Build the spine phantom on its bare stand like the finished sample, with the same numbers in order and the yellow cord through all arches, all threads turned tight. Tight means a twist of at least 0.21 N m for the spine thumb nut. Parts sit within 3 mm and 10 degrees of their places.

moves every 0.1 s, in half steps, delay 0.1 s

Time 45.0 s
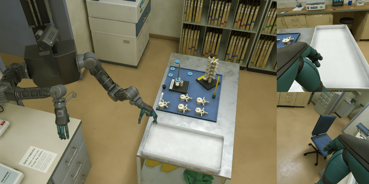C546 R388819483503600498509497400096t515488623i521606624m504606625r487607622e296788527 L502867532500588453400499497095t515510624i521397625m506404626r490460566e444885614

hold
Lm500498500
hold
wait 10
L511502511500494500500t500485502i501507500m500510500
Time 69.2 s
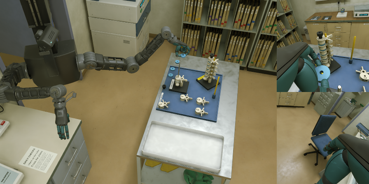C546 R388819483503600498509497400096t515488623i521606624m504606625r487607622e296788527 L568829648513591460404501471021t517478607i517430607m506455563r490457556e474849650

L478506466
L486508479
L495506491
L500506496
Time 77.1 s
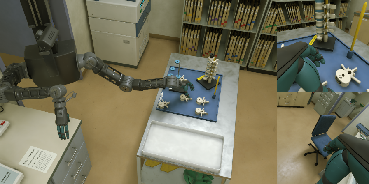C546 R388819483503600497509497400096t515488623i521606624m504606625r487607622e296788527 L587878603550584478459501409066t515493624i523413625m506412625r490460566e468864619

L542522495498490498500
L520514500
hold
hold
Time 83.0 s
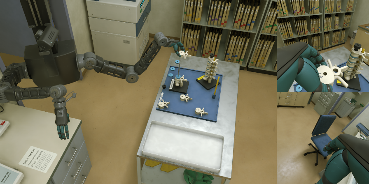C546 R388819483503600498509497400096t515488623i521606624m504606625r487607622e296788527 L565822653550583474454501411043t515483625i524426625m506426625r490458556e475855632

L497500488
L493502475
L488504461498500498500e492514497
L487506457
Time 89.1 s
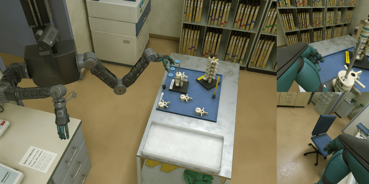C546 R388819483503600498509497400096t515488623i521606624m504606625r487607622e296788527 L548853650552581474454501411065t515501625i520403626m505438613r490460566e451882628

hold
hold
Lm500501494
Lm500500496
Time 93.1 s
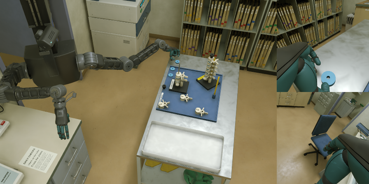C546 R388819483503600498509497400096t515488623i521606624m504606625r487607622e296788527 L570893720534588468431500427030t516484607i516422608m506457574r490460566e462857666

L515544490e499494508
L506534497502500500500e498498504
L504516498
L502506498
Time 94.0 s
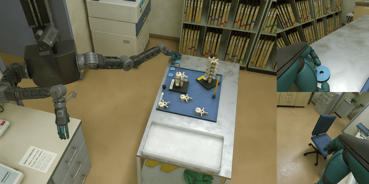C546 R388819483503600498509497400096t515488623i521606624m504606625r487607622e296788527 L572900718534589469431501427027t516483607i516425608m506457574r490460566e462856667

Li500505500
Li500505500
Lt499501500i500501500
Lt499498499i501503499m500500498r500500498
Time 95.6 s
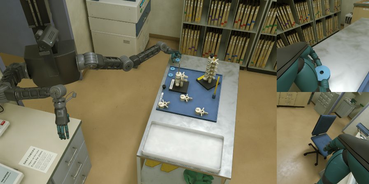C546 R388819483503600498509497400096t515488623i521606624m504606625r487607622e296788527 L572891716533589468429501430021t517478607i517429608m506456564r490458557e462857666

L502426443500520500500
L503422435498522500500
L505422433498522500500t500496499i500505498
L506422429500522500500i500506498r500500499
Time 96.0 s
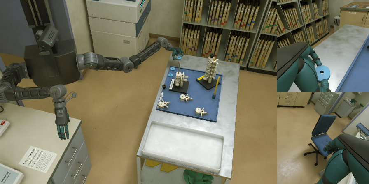C546 R388819483503600498509497400096t515488623i521606624m504606625r487607622e296788527 L572875702528589463419500441021t517478607i517429608m506455564r490458558e463858663

L504424427500522500500t500495498m500500499r500499499
L504426427498524500500
L504428427498526500500i501507498r500499499
L506426427500526500500t500496499i501506498
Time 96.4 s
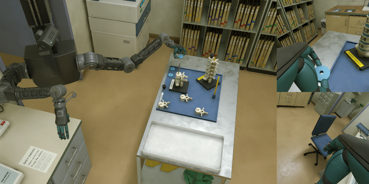C546 R388819483503600498509497400096t515488623i521606624m504606625r487607622e296788527 L573862689522589459411500454021t517478606i517429608m506455564r490457556e466856661

L506428425500526500500t500497499i501504499
L506430425500526500500m500500501r500501501
L506430423498526500500
L506430423498526500500
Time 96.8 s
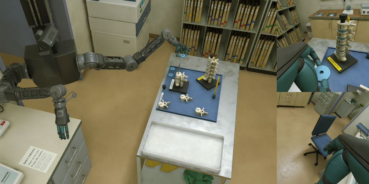C546 R388819483503600498509497400096t515488623i521606624m504606625r487607622e296788527 L574845670513589456404500473021t517478607i517429608m506455564r490457557e471848658

L504432425500524500500
L502438431500518500500
L504446441498512500500
L503460455498508500500
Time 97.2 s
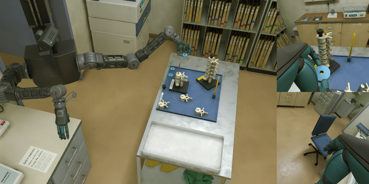C546 R388819483503600498509497400096t515488623i521606624m504606625r487607622e296788527 L574832656507589454401500487021t517478607i517429608m506455564r490457557e476841655

L501472470
L500486486
L500496496
hold
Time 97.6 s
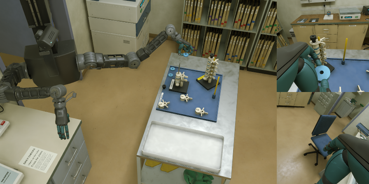C546 R388819483503600498509497400096t515488623i521606624m504606625r487607622e296788527 L575828652506588454401500488021t517478607i517429608m506455564r490457557e477839654

L500500500
L498500498
L487502487500500498500
L473504475
L460506462498500498500
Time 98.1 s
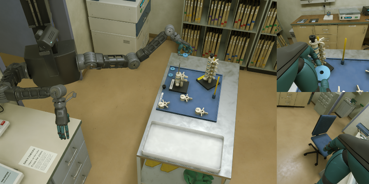C546 R388819483503600498509497400096t515488623i521606624m504606625r487607622e296788527 L573828650507588454401501488021t517478607i517429608m506455564r490457557e476840654

L455506457e478548504
L462508464i500505498m500500501r500500501
L475508477t501496499i501506498m501500500
L489508487t501497499i501505498m500500499r500500499
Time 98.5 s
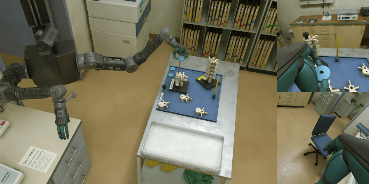C546 R388819483503600498509497400096t515488623i521606624m504606625r487607622e296788527 L564830642507588453401502488021t517478607i517429608m507455565r490457558e472851655

L496508496m500500499r500500499
L500508500
L500506500m500500501r500500501
L500508500i500504499
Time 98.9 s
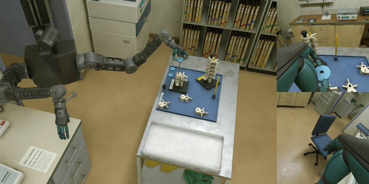C546 R388819483503600498509497400096t515488623i521606624m504606625r487607622e296788527 L563832641507588453401502488021t518478607i517429608m507455564r490457557e471852655

L500508500
L500506500
hold
hold
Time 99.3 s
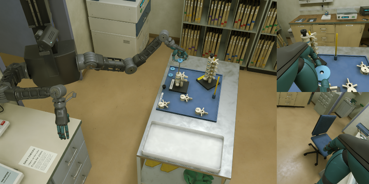C546 R388819483503600498509497400096t515488623i521606624m504606625r487607622e296788527 L563833641507588453401502488021t518478607i517429608m507455565r490457558e471853655

L500510500
L500524500
L500544500
L500558500
L500572502
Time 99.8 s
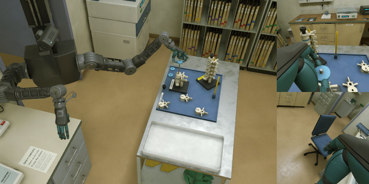C546 R388819483503600498509497400096t515488623i521606624m504606625r487607622e296788527 L564839641507588453401502488021t518478607i517429608m507455565r490457558e468858654

L500578500
L500580500
L500574500
L502560500e476526503
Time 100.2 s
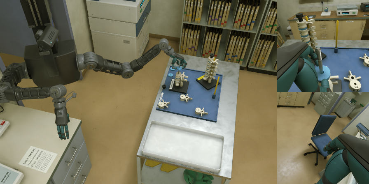C546 R388819483503600498509497400096t515488623i521606624m504606625r487607622e296788527 L564855641507588453401502488021t518478607i517429608m507455565r490457558e462866653

L502542500t499497499
L500526500
L500518500
hold
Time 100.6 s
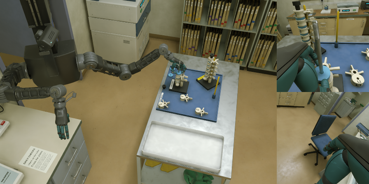C546 R388819483503600498509497400096t515488623i521606624m504606625r487607622e296788527 L564863641507588453401501488021t517478607i517429608m507455565r490457558e460869654

hold
Lt500498500
L500502500t500499500i500501500
Lt500501500i500499500
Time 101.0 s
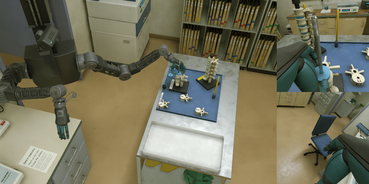C546 R388819483503600498509497400096t515488623i521606624m504606625r487607622e296788527 L564864641507588453401502488021t517478607i517429608m507455565r490457558e459869654

Lt499503500i499497500
Lt498505500i500495500
Lt497506501i499493500m500501504r500501504
Lt499503500i499496499m500500506r500501505
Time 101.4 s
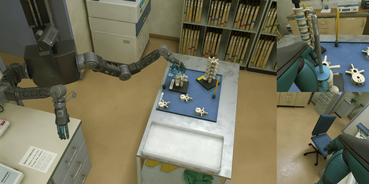C546 R388819483503600498509497400096t515488623i521606624m504606625r487607622e296788527 L564864641507588453401501488027t516482607i516425608m507455565r490458558e459869654

Li500498500m500500506r500501505
L500498502m500500505r500501504
L499492510r500501503
L498484518m500500502
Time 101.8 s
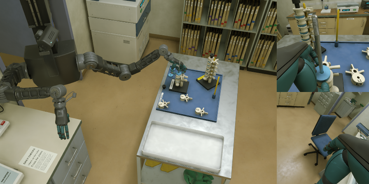C546 R388819483503600498509497400096t515488623i521606624m504606625r487607622e296788527 L563864642507588453401501488030t516484607i516422608m507456573r490459565e459869654

L497476527r500500501
L496472533r500500501
L493464543
L492460551
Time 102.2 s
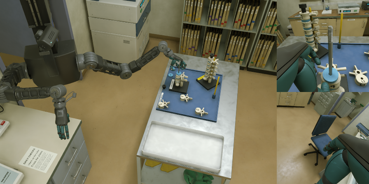C546 R388819483503600498509497400096t515488623i521606624m504606625r487607622e296788527 L562858649507588453401502488030t516484607i516422608m507456574r490460566e461866656

L493464547
L496476535
L498488516
hold
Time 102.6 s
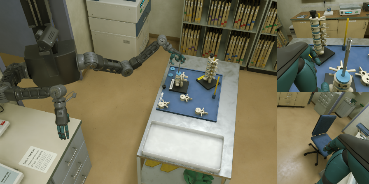C546 R388819483503600498509497400096t515488623i521606624m504606625r487607622e296788527 L562852656507588453401502488030t516484607i516422608m507456574r490460566e462863658

L500500500
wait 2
Lt501502504i500497505m499501505
Lt504509512i501489514m499496523
Lt500518516i504479516m498472544
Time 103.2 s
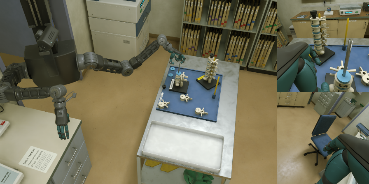C546 R388819483503600498509497400096t515488623i521606624m504606625r487607622e296788527 L561852656507588453401501488032t516485609i516420611m506457577r490460566e463862659

Lt497524511i505479509m499448543
Lt499518505i505489503m500449526
Lt500510500i504497501m503463507
Lt500504500i503497500m502482501
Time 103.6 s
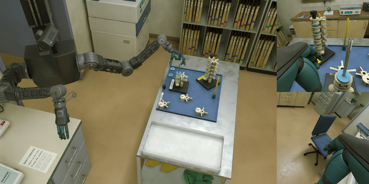C546 R388819483503600498509497400096t515488623i521606624m504606625r487607622e296788527 L561852656507588453401502488090t515509624i521397624m505411625r490460566e463862659

Lm501492500
hold
L498502500t499492502i500506501m500506500
L494506497500494498500t499485502i500512501m500512500
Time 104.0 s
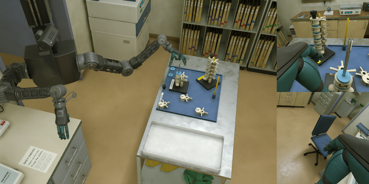C546 R388819483503600498509497400096t515488623i521606624m504606625r487607622e296788527 L561852656507588453401502488096t516513623i524395624m506394626r490460566e463862659

L487512489498486498500t500486501i500511500
L480518484498478500500i500507499m500511500
L474522483498472500500i500507499m500509500
L472522481498468500500i500504500m500504500
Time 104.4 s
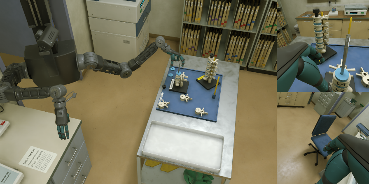C546 R388819483503600498509497400096t515488623i521606624m504606625r487607622e296788527 L559855654513587453403502477073t515496627i524408626m506408626r490460566e457870656

L472524479496466500500t500498498i500504500m500503500
L472522479496464500500t500501500i500503500m500504499
L473520479498464498500t500495501i500505500m500506499r500500498
L473520479498464498500t500497500i500501500m500501500r500501500
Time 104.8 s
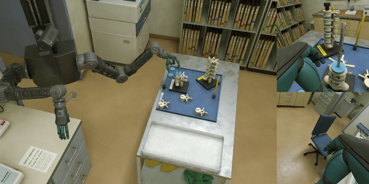C546 R388819483503600498509497400096t515488623i521606624m504606625r487607622e296788527 L554859650524586455410502456067t515495624i524413625m506413626r490460566e451877653

L475520477498464500500t500491500i500502500m500501500r500500499e468528479
L477520474498464500500t500502499i500499500m500499500r500500501e472524479
L477518472498464498500t499502500i500498500m500498500e473522475
L477518470498464498500e477522470
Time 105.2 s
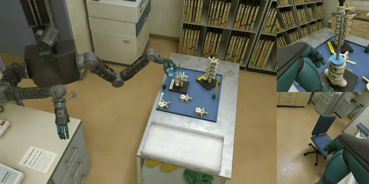C546 R388819483503600498509497400096t515488623i521606624m504606625r487607622e296788527 L549863646536585462425502433059t516490625i523416625m506415625r490460565e444883648

L477518470498462498500e481518470
L478518468498462498500e485516470
L480518466498464498500
L480518464498464498500
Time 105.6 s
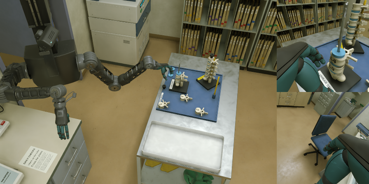C546 R388819483503600498509497400096t515488623i521606624m504606625r487607622e296788527 L544867639548584473449502414065t515493625i524414625m506413625r490460566e439888640

L480518462498464498500
L479518460498464498500
L481518458500464498500
L481516456500464498500
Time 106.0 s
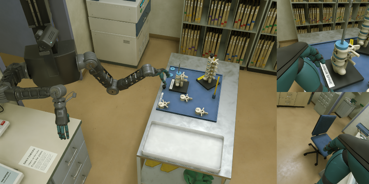C546 R388819483503600498509497400096t515488623i521606624m504606625r487607622e296788527 L540871632555582486474501403065t515493625i524414625m506413625r490460566e438890631

L481516454500464498500
L483518452500464498500e498498430
L482518448500464498500e494494412
L482516444500464498500e494488406
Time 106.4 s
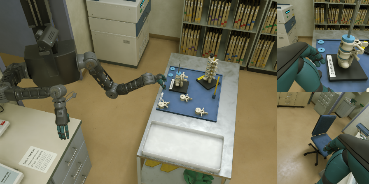C546 R388819483503600498509497400096t515488623i521606624m504606625r487607622e296788527 L536875623558581501500501400065t515493625i524414625m506413625r490460566e437889618

L482514444500462498500e492484408
L481514442500462498500e489476405
L481514438502464498500e487468401
L481514434502464498500e485460399
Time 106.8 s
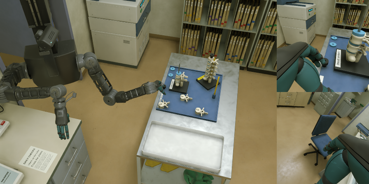C546 R388819483503600498509497400096t515488623i521606624m504606625r487607622e296788527 L532877613558580514524500403065t515493625i524414625m506413625r490460566e436886603

L480514432502464498500e492458412
L478514430502462496500e495450420
L478512428502464496500e495442420
L476510428500468498500e493436422
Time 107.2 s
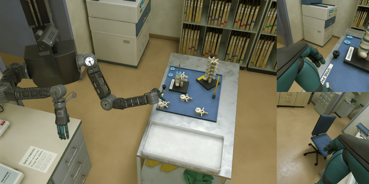C546 R388819483503600498509497400096t515488623i521606624m504606625r487607622e296788527 L527880597553578533552500415065t515493625i524414625m506413625r490460566e433874579

L477508434500470500500e496436432
L480504448500478500500e496446448
L486502463500486500500e496460464
L490502483500492500500e496478480
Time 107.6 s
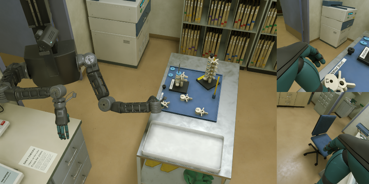C546 R388819483503600498509497400096t515488623i521606624m504606625r487607622e296788527 L523882585547578542567500426065t515493625i524414625m506413625r490460566e433862568

hold
L500500500
hold
L502502502
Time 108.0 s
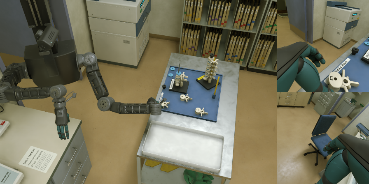C546 R388819483503600498509497400096t515488623i521606624m504606625r487607622e296788527 L522882583545578543569500428065t515493625i524414625m506413625r490460566e432861567

L509514511500504500500
L519526522500510500500
L523536530500512500500
L523538530500510500500
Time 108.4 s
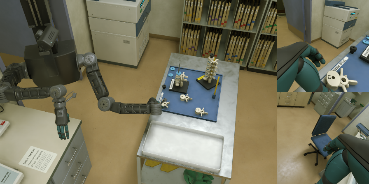C546 R388819483503600498509497400096t515488623i521606624m504606625r487607622e296788527 L524885586547578541566500425065t515493625i524414625m506413625r490460566e433864569

L519536522500506500500
L511528513
L506516503
hold
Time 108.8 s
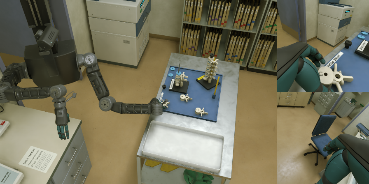C546 R388819483503600498509497400096t515488623i521606624m504606625r487607622e296788527 L528892590549578540563500422065t515493625i524414625m506413625r490460566e434867572

hold
hold
Lt500497500i500505500m500505500
hold
Lt500497500i500505500m500505500
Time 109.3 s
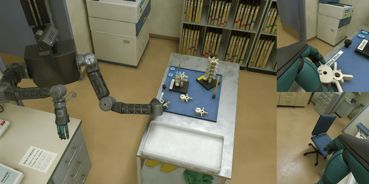C546 R388819483503600498509497400096t515488623i521606624m504606625r487607622e296788527 L528892590549578540563500422061t515492625i524416625m506416625r490460566e434866572

Lt500497500i500505500m500505500
Lt500497500i500505500m500505500
Lt500497500i500505500m500505500
Lt500496500i500505500m500505500
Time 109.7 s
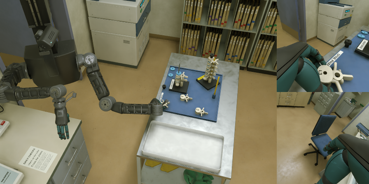C546 R388819483503600498509497400096t515488623i521606624m504606625r487607622e296788527 L528892590549578540563500422051t515488625i524423626m506422625r490460566e434866572

Li500505500m500505500
Lt500496500i500505500m500505500
Lt500495500i500502500m500505500
Lt500497500m500501500
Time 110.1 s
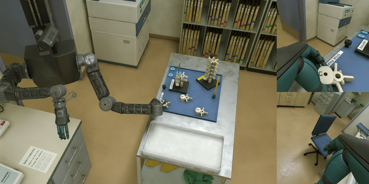C546 R388819483503600498509497400096t515488623i521606624m504606625r487607622e296788527 L528892590549578540563500422044t515486625i524427626m506427625r490460566e434866572

Lt501492499i500504499m500502499r500500499
Lt501486498i499507499m500505498r500500497
Lt501485497i499508498m500507497
Lt501484497i499510498m500509498r500500497
Lr500500497
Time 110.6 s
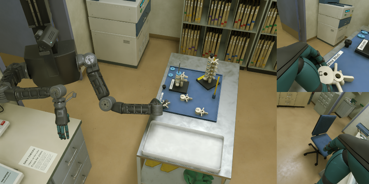C546 R388819483503600498509497400096t515488623i521606624m504606625r487607622e296788527 L528892590549578540563500422041t515484624i524428625m506428625r490460563e434866572

Lm500508498
Lr500500497
hold
L500496500r500499497
L500482500
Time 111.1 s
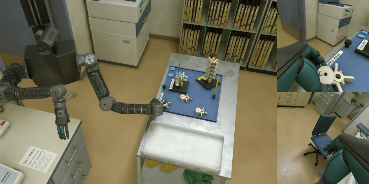C546 R388819483503600498509497400096t515488623i521606624m504606625r487607622e296788527 L528892590549578540563500422041t515484624i524428625m506429625r490460559e434866572

L500464502500502500500
L503442510500506500500r500499498
L504426518500512500500
L510416535502518498500
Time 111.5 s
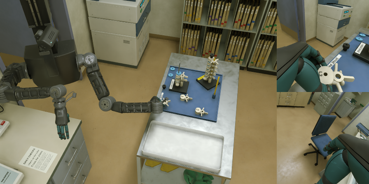C546 R388819483503600498509497400096t515488623i521606624m504606625r487607622e296788527 L528885591549578539562500421041t515484624i524429625m506429625r490458557e434866571

L516410553502524498500e498500500
L519410564500526500500
L523412566500528500500
L525414566502528500500
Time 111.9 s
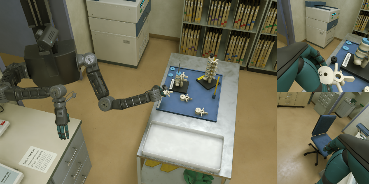C546 R388819483503600498509497400096t515488623i521606624m504606625r487607622e296788527 L532865602556578528546499411041t515484624i524429625m506429625r490458556e435865571

L526412568502528500500
L527412565500526500500
L529412563500526500500
L531412563500526498500
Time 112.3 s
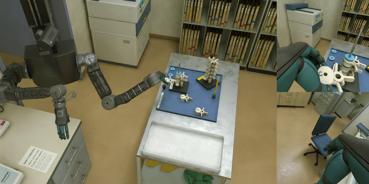C546 R388819483503600498509497400096t515488623i521606624m504606625r487607622e296788527 L537849614560578519530500405041t515484624i524429625m506429625r490458556e440863572

L533414565502526498500
L538420568502524500500
L542426572500522500500
L547438579500520500500t503483498r500499500
